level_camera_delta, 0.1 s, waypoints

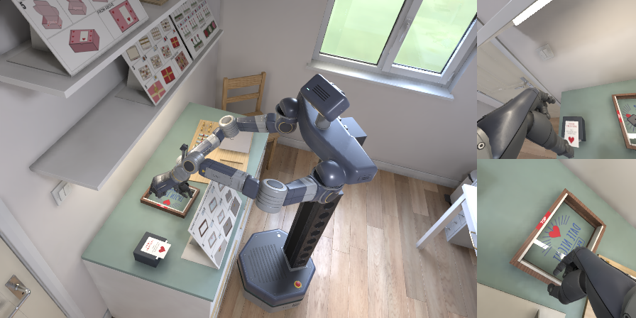R -142 1358 1054, 52 84 -19, -76 55 34, 9, tips 15 30 124, 15 64 126, 6 44 74, -10 41 66, -21 39 60. L -207 1018 808, -4 99 13, 98 2 18, 64, tips 15 7 125, 15 -101 125, 6 -44 74, -9 -40 66, -21 -40 60. Base. Camera 1422, 7 70 71, 100 -9 0

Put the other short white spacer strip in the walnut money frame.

R500500510500500500499t500500500i500500500m500499499r500500500l500500500 L500500500500500499499t501500500i500501500m500500500l500500500 B500501500
